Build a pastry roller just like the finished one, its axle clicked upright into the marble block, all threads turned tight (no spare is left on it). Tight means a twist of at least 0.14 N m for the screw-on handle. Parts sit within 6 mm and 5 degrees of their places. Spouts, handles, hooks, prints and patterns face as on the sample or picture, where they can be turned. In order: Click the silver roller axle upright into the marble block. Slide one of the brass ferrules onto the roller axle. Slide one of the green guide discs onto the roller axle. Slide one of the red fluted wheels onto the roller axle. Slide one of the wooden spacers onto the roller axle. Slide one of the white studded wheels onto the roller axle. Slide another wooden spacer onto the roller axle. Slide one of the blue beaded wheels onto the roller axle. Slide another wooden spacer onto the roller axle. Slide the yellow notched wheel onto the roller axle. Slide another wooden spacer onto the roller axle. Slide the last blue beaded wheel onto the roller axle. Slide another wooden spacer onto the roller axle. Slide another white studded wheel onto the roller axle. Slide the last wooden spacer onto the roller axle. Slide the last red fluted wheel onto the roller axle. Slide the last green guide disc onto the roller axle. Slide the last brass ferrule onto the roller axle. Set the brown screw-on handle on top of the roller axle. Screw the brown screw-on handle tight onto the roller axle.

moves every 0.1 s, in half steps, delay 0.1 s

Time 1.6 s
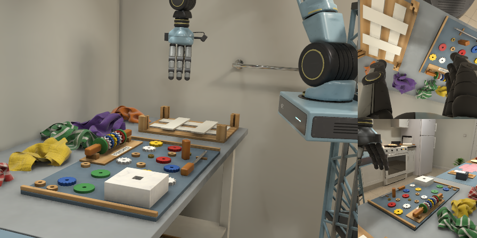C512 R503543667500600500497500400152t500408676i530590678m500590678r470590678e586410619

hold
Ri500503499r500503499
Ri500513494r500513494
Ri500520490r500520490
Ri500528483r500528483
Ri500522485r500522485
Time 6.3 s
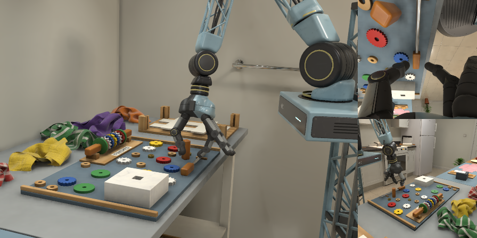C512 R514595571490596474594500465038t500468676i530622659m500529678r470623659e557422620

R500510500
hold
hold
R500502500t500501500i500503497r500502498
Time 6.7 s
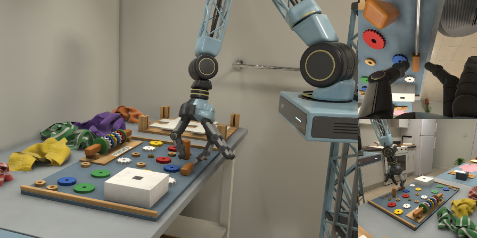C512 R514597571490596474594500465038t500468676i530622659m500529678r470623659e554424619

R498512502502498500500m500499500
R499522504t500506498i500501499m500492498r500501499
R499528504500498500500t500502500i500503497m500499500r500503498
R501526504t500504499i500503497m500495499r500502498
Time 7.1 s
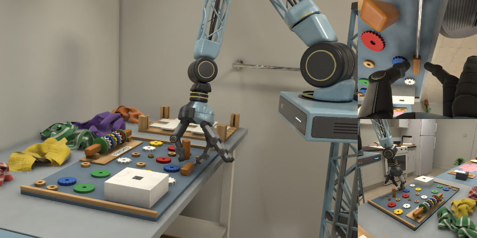C512 R513600571491596474594500466031t500471675i530621661m500526677r470622660e551425618

R502524502t500509498i500500499m500489497r500499501
R502520500t500500501i500505496m500501501r500502498
R502512500t500498501i500505496
R500504500t500496501i500508493m500507502
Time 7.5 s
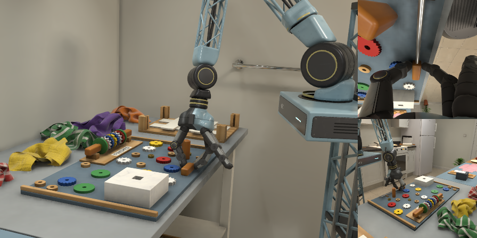C512 R514605572491596474594500466024t500474675i530619662m500522677r470623658e546429618

Rt500496501i500504496r500503497
Rt500496501m500501500r500504496
Rt500500501m500498500r500503497
R498500500t500503501m500495500
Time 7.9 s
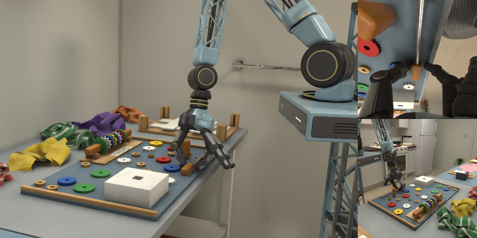C512 R514605572491596474594500466029t500473675i530624657m500526678r470622660e545429618

Rt500504501
R498498500t500504500m500495500
Rt500505500m500495500
Rt500501500m500499500
Rt500512496i500497503m500482493r500502498
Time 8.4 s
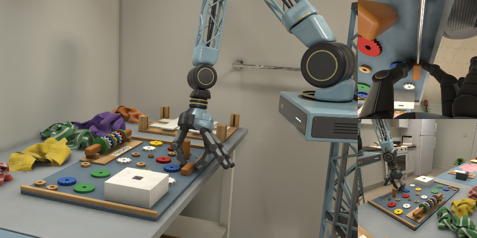C512 R513605572491596474594500466021t500477676i530625657m500521679r470621660e545429618

Rt500524489i500493506m500465482r500498501
R500498500t500532483i500493506m500454472r500495504
R500490500i500492506r500493505
R500484500t500531484i500492506m500454472r500495504
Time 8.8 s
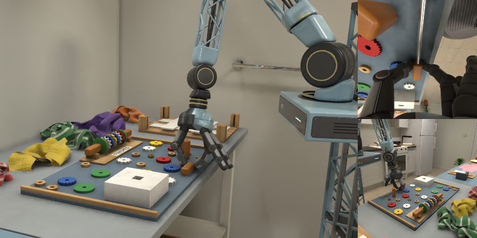C512 R513605572491596474594500466017t500480675i530619662m500520677r470614666e545429618

R500472498t500530485i500492506r500497502
R499458496501502496500i500492505
R493450491506510487500i500492505r500499500
R485448482509516479500i500492505r500501499e519464445
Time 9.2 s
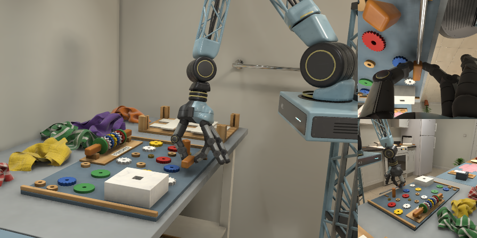C512 R513598572492597475594498465017t500480675i530609669m500520677r470607671e551425618

R480450474511520474500i500492505
R480452474512522472500i500492504
R481452476512522470500
R478454475512520470500
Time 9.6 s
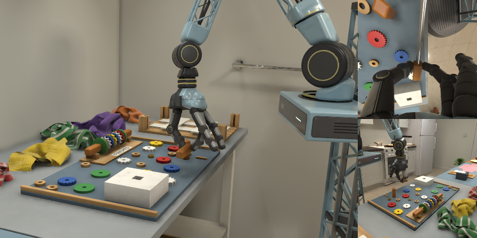C512 R510587567508598484585485450016t500480675i530599674m500520678r470603673e554418606

R478458475512520472500i500496501
R476462473512522472500
R476470471512522472500
R474478469512520472500
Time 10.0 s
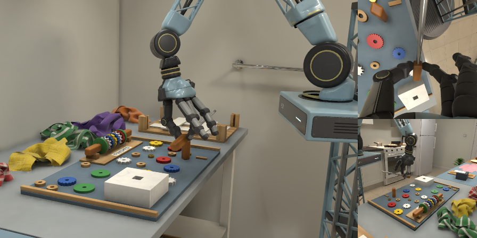C512 R505578561526596489572473436016t500480675i530594676m500520678r470603673e551418597

R473484467512520470500
R471490466514522470500
R471498464514522472500
R471502464512520472500
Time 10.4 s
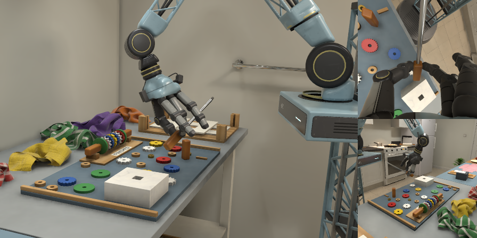C512 R500575554545589493554466422016t500480675i530594676m500520678r470603673e539425592

R471502464512520472500
R471504464512522472500
R470504462512522472500
R470504462512522472500
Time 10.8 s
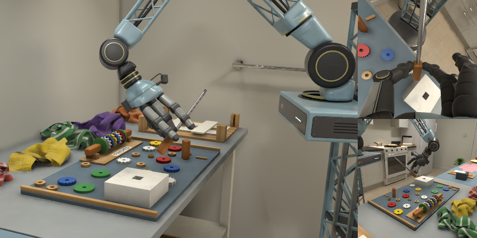C512 R494575546562578492533465412016t500480675i530594676m500520678r470603673e526436587

R471504464512520472500
R471504464510520472500
R471504464510522472500
R471504464512522472500
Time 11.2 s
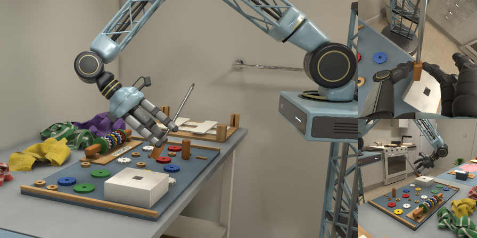C512 R488576538575565488512469406016t500480675i530594676m500520678r470603673e514449582

R473504463512522472500
R473504463512522472500
R473504465512520472500
R473504463512520472500
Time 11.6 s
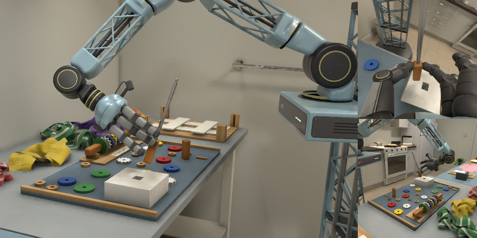C512 R482576530584550480490478403016t500480675i530594676m500520678r470603673e505463578

R475504463512522472500
R475504465510522472500
R475504467511520474500
R477504469509518477500
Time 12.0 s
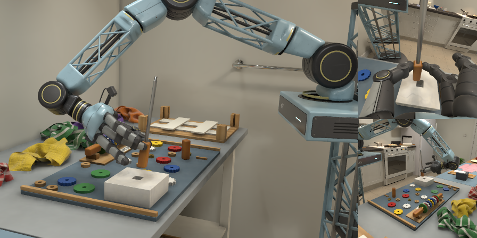C512 R476576522589534471472490404016t500480675i530594676m500520678r470603673e498477574

R485502476507516481500
R490500485504510487500
R495500495501506494500
hold
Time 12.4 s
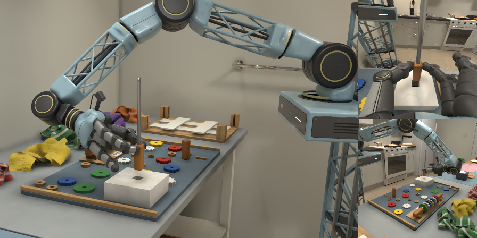C512 R473577517590525464463499407016t500480675i530594676m500520678r470603673e495486573

R500498500
hold
hold
hold
R501512504
